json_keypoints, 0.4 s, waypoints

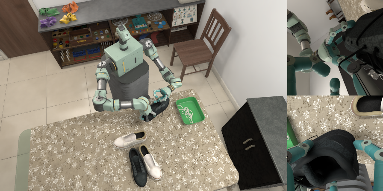R 511 -158 247, -1 21 -98, -85 -52 -10, 91, tips 0 -57 146, 46 22 146, -47 22 147. L 498 -66 329, 4 -100 -6, 10 6 -99, 9, tips 0 1 147, 16 -9 109, -16 -10 109. Base. Camera 994 -568 1564, -41 32 -85, 64 77 -1
{"right": {"points": [512.6, -183.1, 364.4, 558.4, -129.2, 252.8, 464.3, -186.2, 241.4], "thumb": [0.0, -57.2, 146.4], "index": [45.6, 22.2, 146.3], "middle": [-47.2, 21.9, 146.6]}, "left": {"points": [492.8, 54.2, 335.7, 499.1, -64.6, 314.4, 496.1, -66.4, 343.6], "thumb": [0.0, 0.7, 147.0], "index": [16.2, -9.3, 108.7], "middle": [-16.1, -9.6, 108.7]}, "base": [0.0, 0.0, 0.000]}

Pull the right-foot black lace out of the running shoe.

{"right": {"points": [512.3, -183.2, 364.6, 551.8, -133.1, 252.3, 470.7, -182.3, 242.3], "thumb": [-1.0, -28.4, 143.3], "index": [26.7, 9.9, 143.2], "middle": [-16.1, -3.7, 135.7]}, "left": {"points": [488.1, 49.3, 340.6, 494.8, -70.9, 330.3, 489.8, -70.1, 359.1], "thumb": [0.0, -1.1, 146.1], "index": [15.7, -9.1, 109.0], "middle": [-16.1, -9.7, 108.7]}, "base": [0.0, -0.1, 0.000]}
